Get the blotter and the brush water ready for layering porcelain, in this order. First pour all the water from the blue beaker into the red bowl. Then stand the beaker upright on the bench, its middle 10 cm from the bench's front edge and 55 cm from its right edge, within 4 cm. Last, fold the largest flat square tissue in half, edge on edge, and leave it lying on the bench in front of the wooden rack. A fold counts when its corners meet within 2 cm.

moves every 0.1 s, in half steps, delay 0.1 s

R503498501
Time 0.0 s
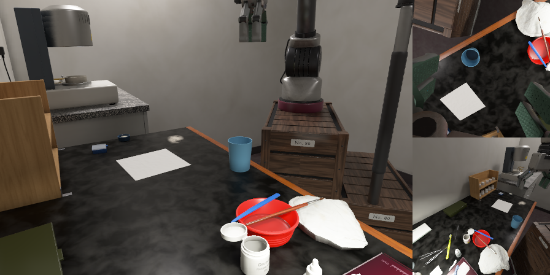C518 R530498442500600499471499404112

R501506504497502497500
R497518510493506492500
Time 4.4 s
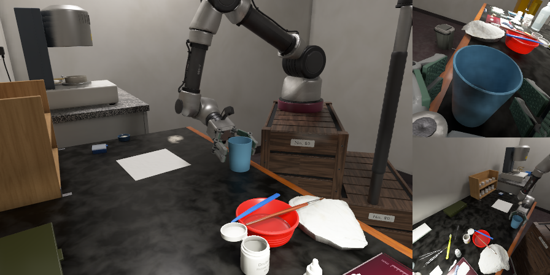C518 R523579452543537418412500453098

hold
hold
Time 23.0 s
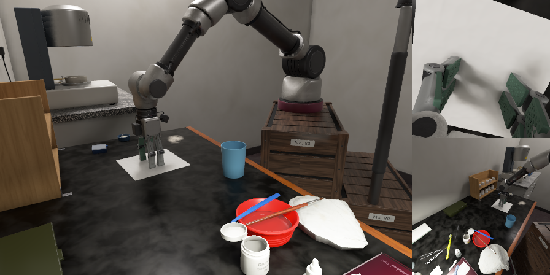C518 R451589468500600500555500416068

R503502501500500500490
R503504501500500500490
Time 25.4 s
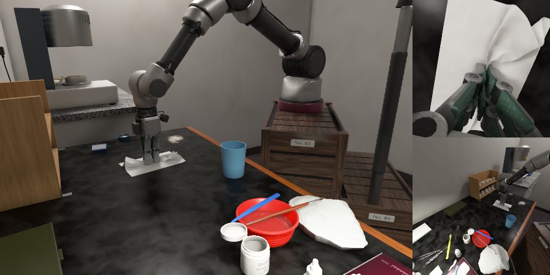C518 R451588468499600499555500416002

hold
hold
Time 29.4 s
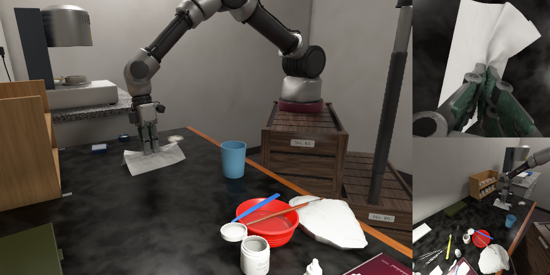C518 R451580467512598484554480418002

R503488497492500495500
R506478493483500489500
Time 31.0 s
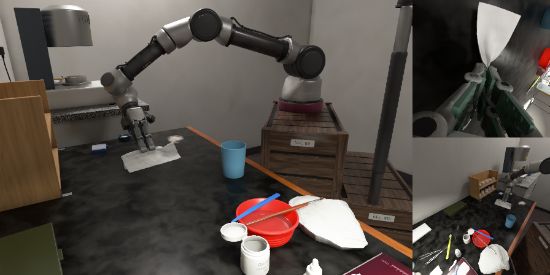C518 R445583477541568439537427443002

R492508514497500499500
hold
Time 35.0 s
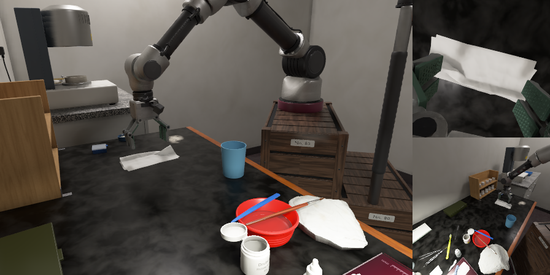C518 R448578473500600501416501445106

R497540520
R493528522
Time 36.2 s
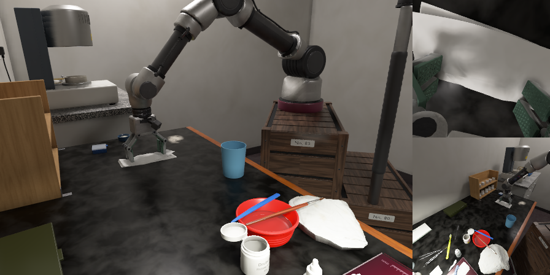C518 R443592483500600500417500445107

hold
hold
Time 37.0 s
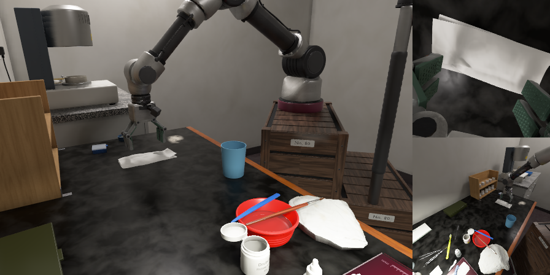C518 R444578482500600500417500445106

R527398458
R524410463500500500506
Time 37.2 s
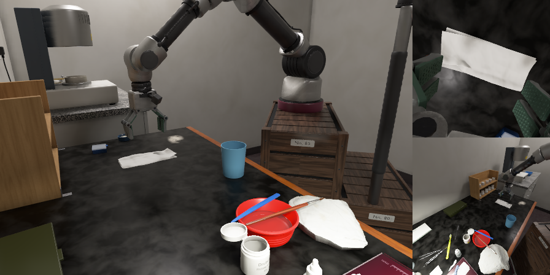C518 R447567478499600500417500445106

R519432471
R514454482
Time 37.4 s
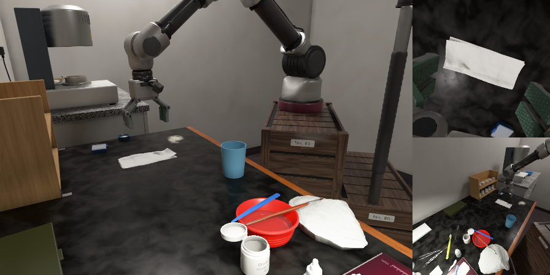C518 R449559474499600500416500445112

R508476493
hold
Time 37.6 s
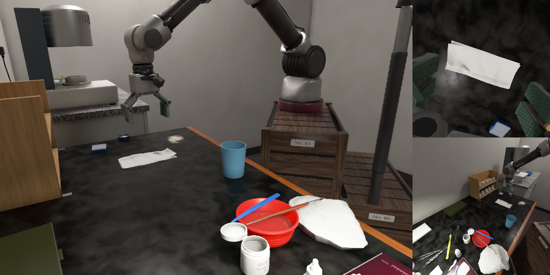C518 R450555473499600500416500445112

hold
hold
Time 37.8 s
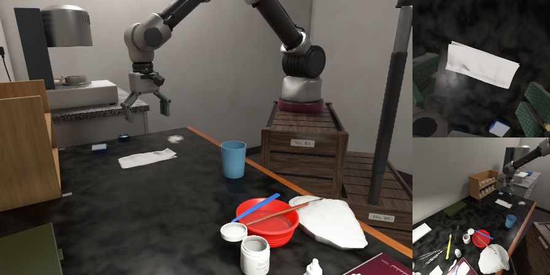C518 R450555473500600500417500445112

hold
hold
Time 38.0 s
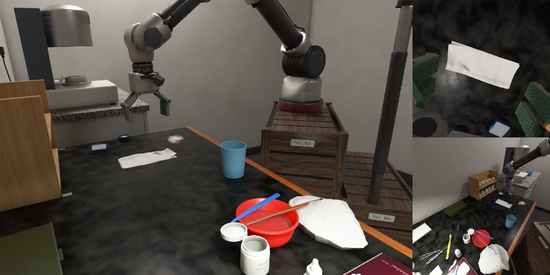C518 R450555472500600500417500445112

hold
R502496499
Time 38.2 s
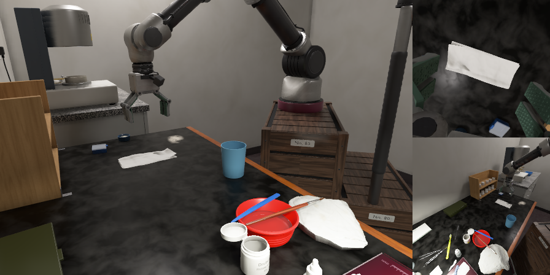C518 R450555473500600500417500445112

hold
hold
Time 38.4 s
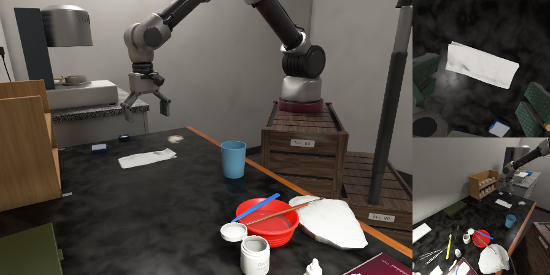C518 R450555472500600500417500445112

hold
hold
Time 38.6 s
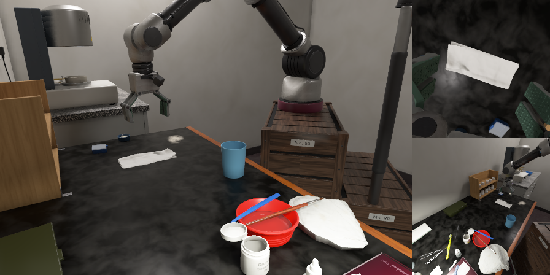C518 R450555472500600500417500445112

hold
hold
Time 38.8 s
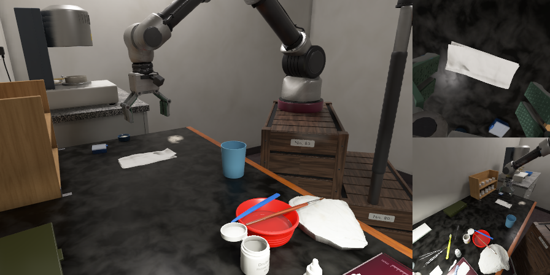C518 R450555472500600500417500445112

hold
hold
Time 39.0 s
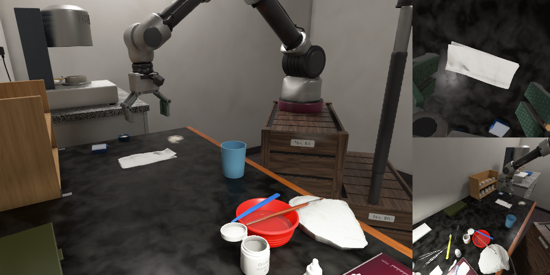C518 R450555472500600500417500445112

done
